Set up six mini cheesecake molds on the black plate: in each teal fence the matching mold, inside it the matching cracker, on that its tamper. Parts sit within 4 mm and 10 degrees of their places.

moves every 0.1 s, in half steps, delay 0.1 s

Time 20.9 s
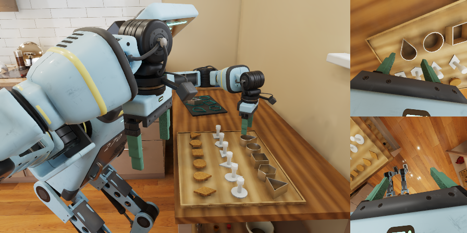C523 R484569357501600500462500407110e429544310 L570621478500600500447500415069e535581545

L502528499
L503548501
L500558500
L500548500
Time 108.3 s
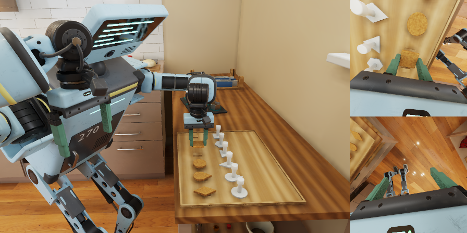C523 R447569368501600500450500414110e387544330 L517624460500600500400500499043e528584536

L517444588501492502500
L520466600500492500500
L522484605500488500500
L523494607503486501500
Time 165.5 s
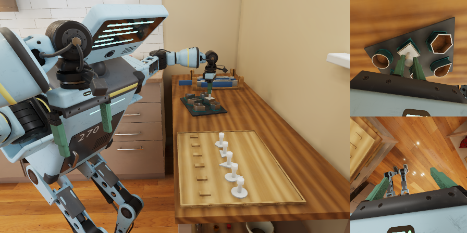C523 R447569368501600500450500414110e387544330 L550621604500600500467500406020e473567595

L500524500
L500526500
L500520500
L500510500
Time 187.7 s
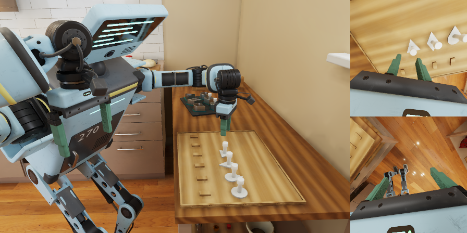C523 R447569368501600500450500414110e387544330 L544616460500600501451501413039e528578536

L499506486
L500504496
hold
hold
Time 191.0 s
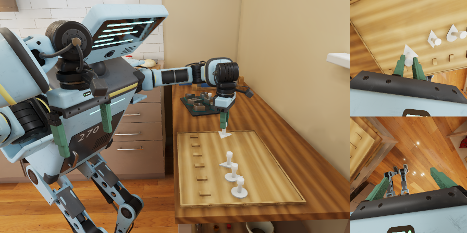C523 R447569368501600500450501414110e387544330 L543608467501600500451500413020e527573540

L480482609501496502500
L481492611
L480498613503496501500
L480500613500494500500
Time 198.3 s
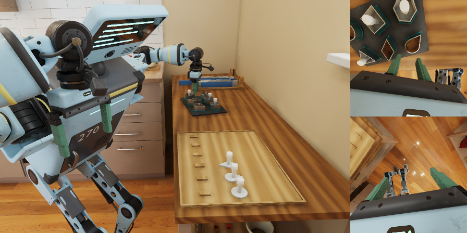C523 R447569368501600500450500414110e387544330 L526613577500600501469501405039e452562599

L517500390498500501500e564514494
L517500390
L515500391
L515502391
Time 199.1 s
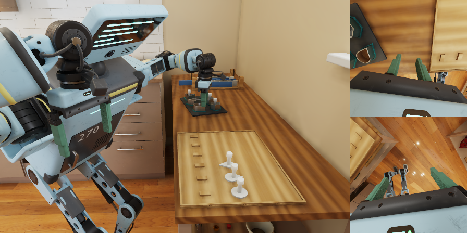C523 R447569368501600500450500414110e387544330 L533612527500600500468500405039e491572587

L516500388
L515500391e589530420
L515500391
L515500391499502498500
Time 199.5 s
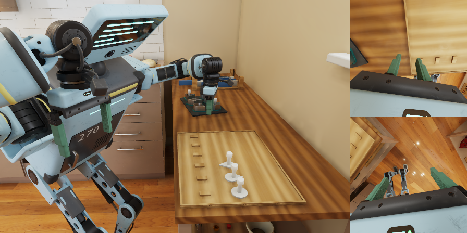C523 R447569368501600500450500414110e387544330 L536613506499600500468500405039e507578574

L514502389
L513502392e556496403
L515500391e547474411
L515498391e540476405
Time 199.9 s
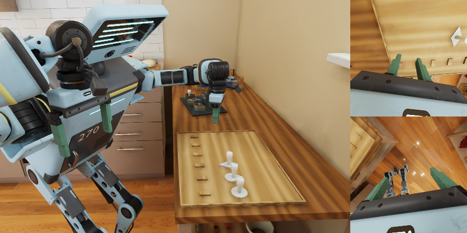C523 R447569368501600500450500414110e387544330 L539613482500600500467500405039e522581554

L515500391e533482403
L515506391e526480402
L517508395e519486400
L514512400e511496408
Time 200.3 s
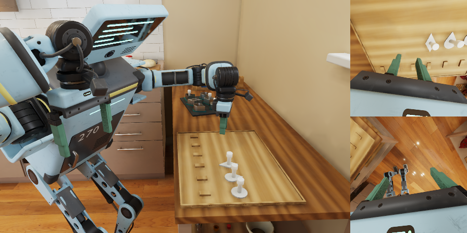C523 R447569368501600500450500414110e387544330 L543613455500600500467500405039e530575527

L512518411
L509518441
L506514465
L503508486
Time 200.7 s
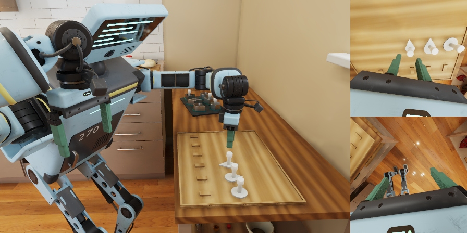C523 R447569368501600500450500414110e387544330 L545616439500600500467500405039e531576513

hold
L500500500
hold
hold
L500510504500500500494
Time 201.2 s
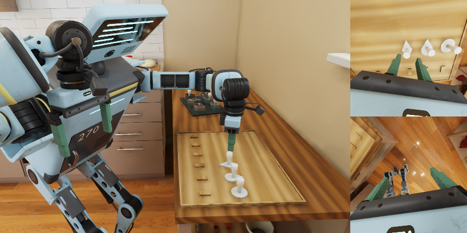C523 R447569368501600500450500414110e387544330 L545617438500600500467500405039e531576513

L497524510
L497542510
L498552505
L497546503
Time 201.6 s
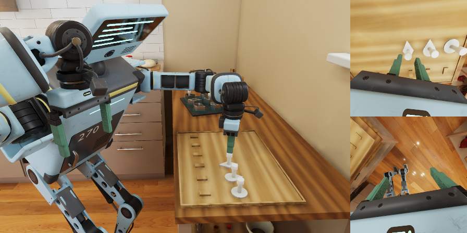C523 R447569368501600500450500414110e387544330 L544622439500600500467500405033e531578514

L498528501
L500512500
L500504500
hold
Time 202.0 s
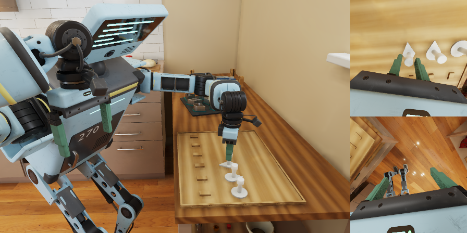C523 R447569368501600500450500414110e387544330 L544629439500600500468500405033e530582515

L500500500500502500479
hold
L500500500500500500500
hold
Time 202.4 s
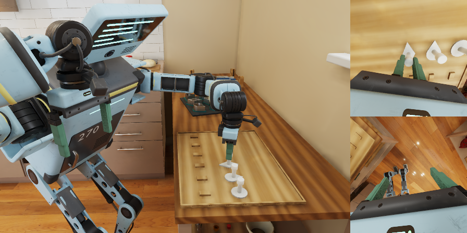C523 R447569368501600500450500414110e387544330 L544629439500600500467500406020e530582515

hold
L500500500500500500491
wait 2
L500486500
L500468500
L500440504
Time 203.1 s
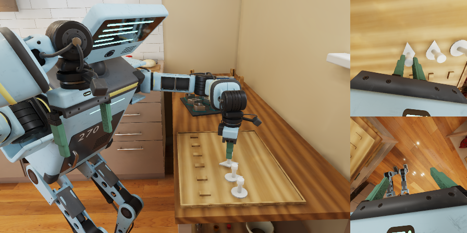C523 R447569368501600500450500414110e387544330 L544627439500600500467500406020e530581515

L497420514
L495412536e500454532
L492420561e497444557
L490440584e492456578
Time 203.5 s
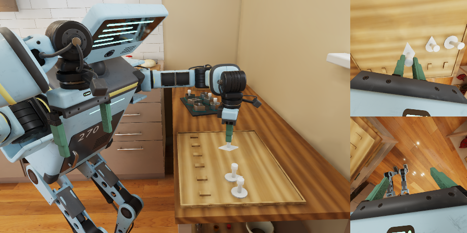C523 R447569368501600500450501414110e387544330 L543610445500600500467500406020e531574518

L487460598
L485480605501502502500
L484490607501504502500
L485498609501504502500
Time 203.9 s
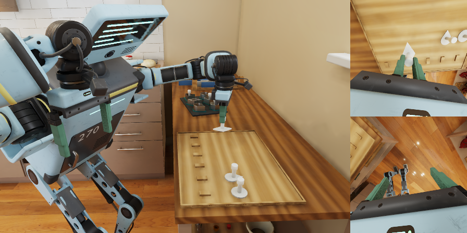C523 R447569368501600500450501414110e387544330 L540602469500600500466500406020e526569542

L485500609501504502500
L485502609
L485500609500504500500
L485500609
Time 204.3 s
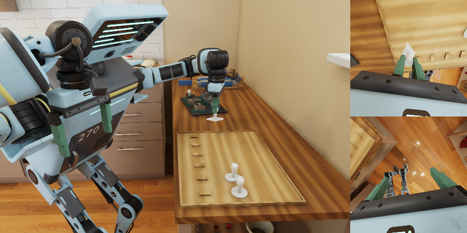C523 R447569368501600500450501414110e387544330 L537603490500600499464499407020e519570559

L485500609503504501500
L485500609503504501500
L485500609
L484500607500504500500
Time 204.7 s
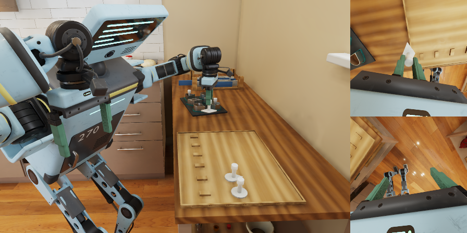C523 R447569368501600500450501414110e387544330 L534602513500600500461500408020e504572577

L484500607
L485500609501504502500
L485500609
L485500609502504499500
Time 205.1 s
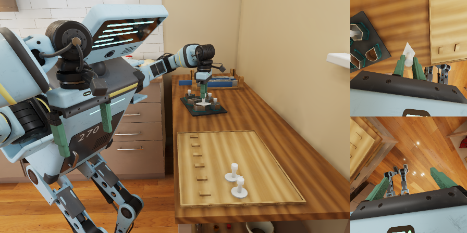C523 R447569368501600500450501414110e387544330 L531603537499600499458499409020e485573591

L485500609502504499500e413488530
L484500607e413472524
L485498609500502500500e414458517
L485498609502504499500e421448507
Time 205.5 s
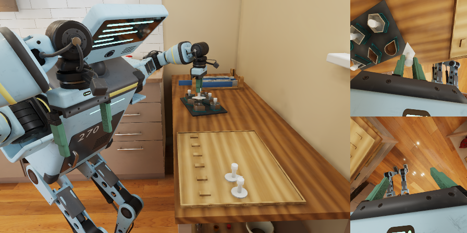C523 R447569368501600500450500414110e387544330 L528603560500600499456499410020e466570597

L485500609502504499500e434462502
L485502609e447484502
L484506607e458498502
L486514600e468502502
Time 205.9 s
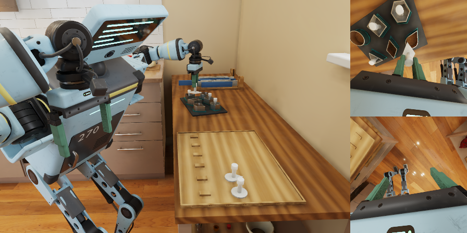C523 R447569368501600500450501414110e387544330 L524603586500600499454499411020e449562599

L487520587e477502501
L491518559503502501500e489500500
L494512535e494504500
L498510516
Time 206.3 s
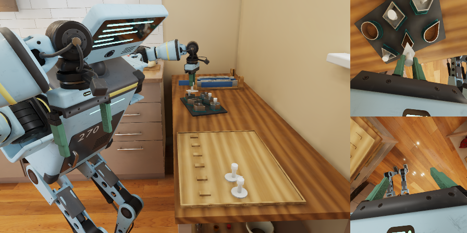C523 R447569369501600500450500414110e387544330 L522607600500600500454500411020e446563599

L500508504
L500506500
L500504500
hold
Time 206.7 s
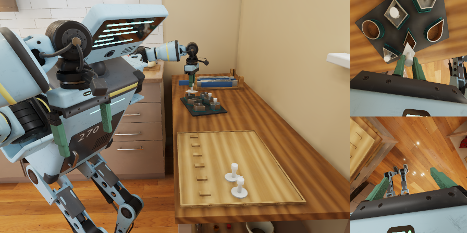C523 R447569368501600500450500414110e387544330 L522608601500600500454500411020e445563599

hold
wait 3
L509510494
L516520492
L520534490
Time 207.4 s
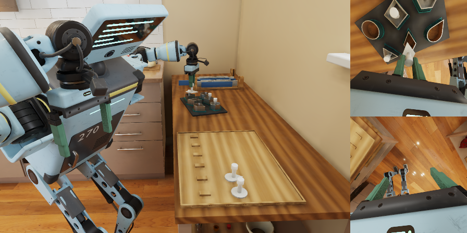C523 R447569368501600500450500414110e387544330 L523609601500600500454500411020e446563599

L518544491
L511542496
L504532499
L500522500
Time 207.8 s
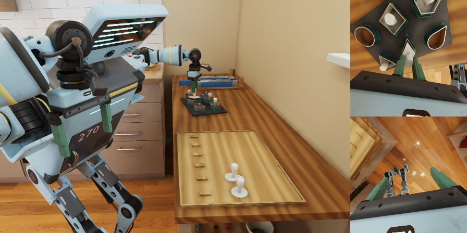C523 R447569368501600500450500414110e387544330 L526617599500600500454500411020e449564599

L500514500
L500508500
hold
hold
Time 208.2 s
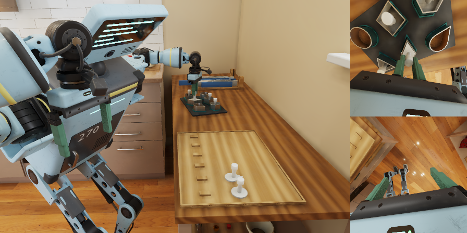C523 R447569368501600500450500414110e387544330 L526621599500600500454500411020e449565599

hold
L498510501e498508501
L498522501500502500500e496514501
L500526500e498506501
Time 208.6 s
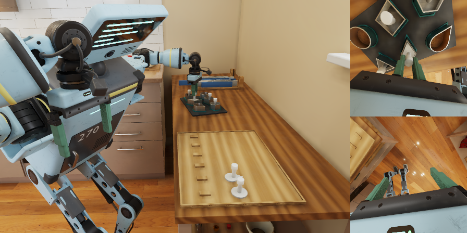C523 R447569368501600500450500414110e387544330 L526622599500600500454500411020e449565599

L502522499e500500500
Le500502500
L500502500
L500502500
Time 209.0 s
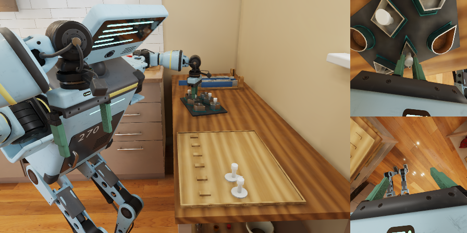C523 R447569368501600500450500414110e387544330 L526626599500600500453500412020e449566599

hold
L500502500500500500510
hold
hold
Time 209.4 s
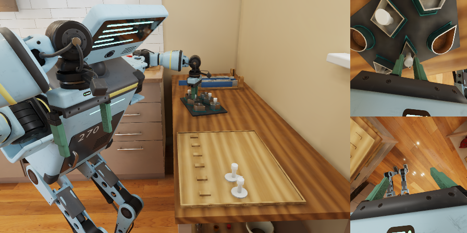C523 R447569368501600500450500414110e387544330 L526626599500600500453500412030e449566599

hold
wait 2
L500486500
L500468496
L502450473
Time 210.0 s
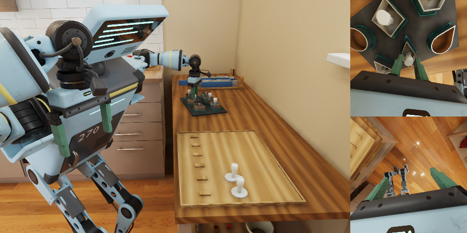C523 R447569369501600500450500414110e387544330 L526624599500600500453500412030e449566599

L507442446
L510454416500498500500e519498499
L511472397498498501509e530504499
L513486390e538504498
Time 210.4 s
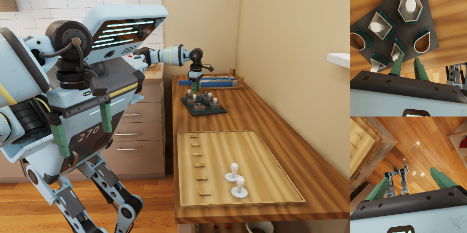C523 R447569368501600500450500414110e387544330 L527614585500600500454500411031e451564599

L512494388500498500500e548506496
L512500388500496500500
L514500387
L514502387498498501500
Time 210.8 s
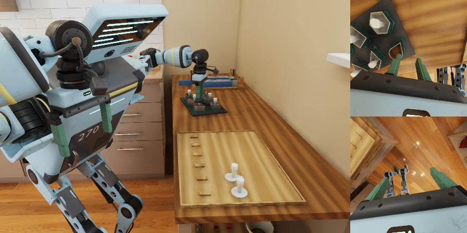C523 R447569368501600500450500414110e387544330 L530612561500600501455500411039e461565598

L513500385497496499500
L512500388
L512500388500496500500
L512500388500496500500
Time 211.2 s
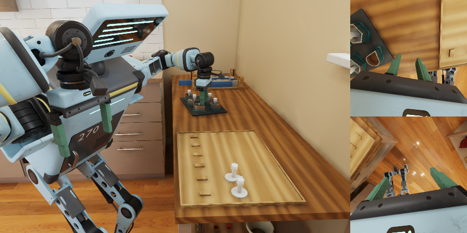C523 R447569368501600500450500414110e387544330 L532612537500600500457500410039e477568594

L511502386498496501500
L511500386498496501500
L512500388500496500500
L512500388500496500500e585524421
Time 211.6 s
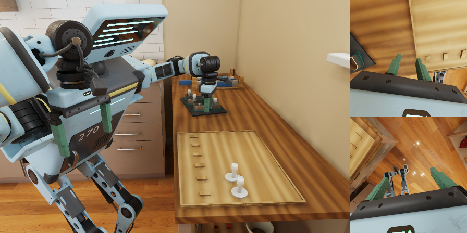C523 R447569369501600500450500414110e387544330 L535612512500600500460500408039e499574582

L512500388
L512500388499496498500
L512502388
L512500388500496500500e554500403
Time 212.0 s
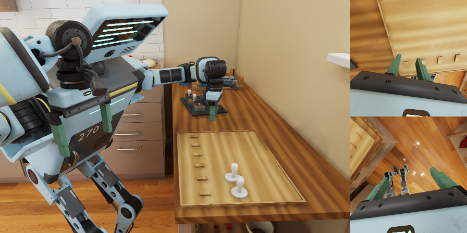C523 R447569368501600500450500414110e387544330 L537612488500600500463500407039e517579562

L510500389e545484403
L510500389497496499500e537472402
L512500388e528478403
L513500390499498498500e523488394
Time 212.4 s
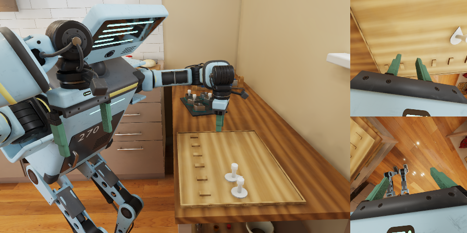C523 R447569368501600500450500414110e387544330 L540612463500600500465500406039e527577540

L512502388500498500500e516494388
L512504388
L513508390497498499500
L512514399
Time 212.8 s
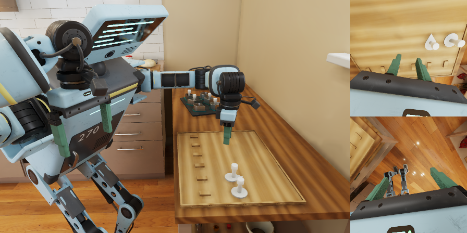C523 R447569368501600500450500414110e387544330 L542613439499600501467500406039e531575517

L510518410499500498500
L507518437
L505514464
L505508485
